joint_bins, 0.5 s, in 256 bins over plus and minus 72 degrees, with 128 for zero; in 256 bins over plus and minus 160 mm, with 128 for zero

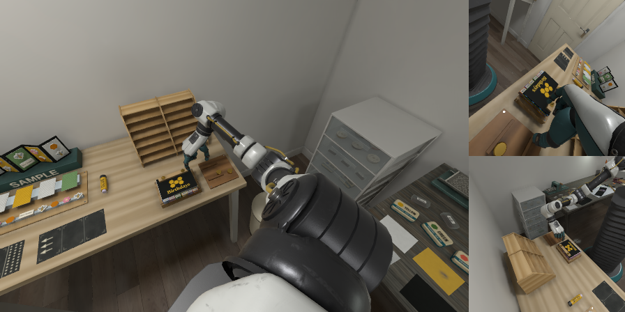R joints 23 40 79 73 -94 -72, 456 -400 98, 0 0 -100, 33 94 0, 47, tips 15 4 124, 15 88 125, 6 43 74, -10 40 66, -22 39 60. Torso joints 459. Base. Head -55 48. Camera 37 -70 710, 39 -54 -74, -82 -58 0

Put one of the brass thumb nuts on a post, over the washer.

119 142 114 143 121 91 54 128 139 128 128 119 128 128 128 128 128 128 128 128 128 128 128 128 128 128 128 128
